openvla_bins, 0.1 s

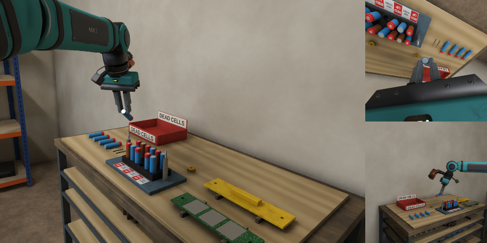R -188 -42 848, 4 86 52, -97 -9 23, 17. Base. Camera 377, 5 -96 -26

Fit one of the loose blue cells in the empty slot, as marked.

134 131 118 107 105 119 16 128 128 128
